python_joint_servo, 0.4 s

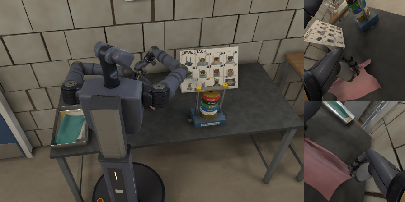R joints 75 24 -80 63 112 -72 -71, 583 -55 111, -1 3 -100, -22 97 3, 0, tips 16 30 124, 24 44 123, 6 45 124, -10 43 56, -22 42 51. L joints 76 17 -94 109 62 -51 21, 395 -117 111, 0 -2 -100, -23 97 -2, 0, tips 16 -29 123, 20 -43 123, 6 -42 123, -10 -43 56, -22 -42 51. Torso joints 662. Base. Camera -933 -299 1324, 72 8 -69, 8 -100 -3
right.servo_j([1.309, 0.411, -1.404, 1.107, 1.961, -1.250, -1.234])
right.gripper.move(0.000)
right.move_thumb(0.016, 0.030, 0.124)
right.move_index(0.024, 0.044, 0.123)
right.move_middle(0.006, 0.045, 0.124)
right.move_ring(-0.010, 0.043, 0.056)
right.move_little(-0.022, 0.042, 0.051)
left.servo_j([1.327, 0.298, -1.633, 1.907, 1.085, -0.884, 0.364])
left.gripper.move(0.000)
left.move_thumb(0.016, -0.029, 0.123)
left.move_index(0.020, -0.043, 0.123)
left.move_middle(0.006, -0.042, 0.123)
left.move_ring(-0.010, -0.043, 0.056)
left.move_little(-0.022, -0.042, 0.051)
torso.move(0.662)
base.move(0.000, 0.000, 0.000)

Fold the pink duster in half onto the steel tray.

right.servo_j([1.350, 0.421, -1.382, 1.138, 1.965, -1.288, -1.187])
right.move_thumb(0.017, 0.050, 0.117)
right.move_index(0.020, 0.036, 0.120)
right.move_middle(0.005, 0.036, 0.119)
right.move_ring(-0.010, 0.044, 0.056)
right.move_little(-0.021, 0.042, 0.051)
left.servo_j([1.378, 0.299, -1.589, 1.931, 1.150, -0.928, 0.367])
left.move_thumb(0.018, -0.048, 0.117)
left.move_index(0.020, -0.037, 0.119)
left.move_middle(0.004, -0.036, 0.119)
left.move_ring(-0.011, -0.044, 0.055)
